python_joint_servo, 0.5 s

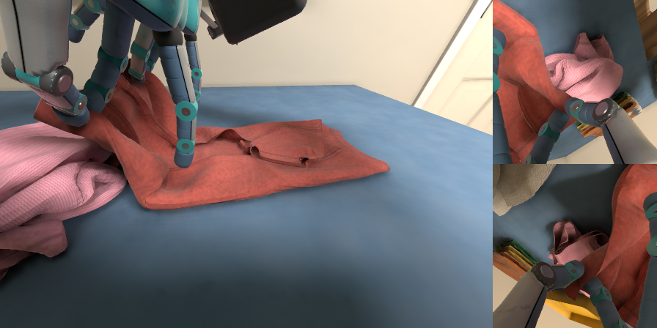R joints 85 5 -55 71 90 -74 -122, 399 194 110, -19 55 -81, -94 -33 0, 1, tips 0 2 121, 76 0 122, 0 16 121, -75 0 122. L joints 111 32 -91 122 -59 97 -55, 254 144 108, -19 55 -82, -95 -32 0, 0, tips 0 -3 120, 75 0 121, 0 -16 121, -75 0 122. Torso joints 344. Base. Head 9 37. Camera 164 13 148, 79 12 -61, 15 -99 0
right.servo_j([1.486, 0.080, -0.960, 1.245, 1.570, -1.289, -2.126])
right.gripper.move(0.001)
right.move_thumb(0.000, 0.002, 0.121)
right.move_index(0.076, 0.000, 0.122)
right.move_middle(0.000, 0.016, 0.121)
right.move_ring(-0.075, 0.000, 0.122)
left.servo_j([1.936, 0.559, -1.586, 2.127, -1.024, 1.690, -0.969])
left.gripper.move(0.000)
left.move_thumb(0.000, -0.003, 0.120)
left.move_index(0.075, 0.000, 0.121)
left.move_middle(0.000, -0.016, 0.121)
left.move_ring(-0.075, 0.000, 0.122)
torso.move(0.344)
base.move(0.000, 0.000, 0.000)
head.move(0.149, 0.650)

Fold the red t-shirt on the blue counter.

right.servo_j([1.540, 0.128, -0.966, 1.264, 1.584, -1.390, -2.102])
right.gripper.move(0.000)
right.move_thumb(0.000, 0.024, 0.102)
right.move_index(0.076, 0.000, 0.121)
right.move_middle(0.000, -0.018, 0.096)
left.servo_j([1.959, 0.553, -1.526, 2.084, -1.033, 1.666, -0.971])
left.move_thumb(0.000, -0.023, 0.102)
left.move_index(0.076, 0.000, 0.121)
left.move_middle(0.000, 0.017, 0.097)
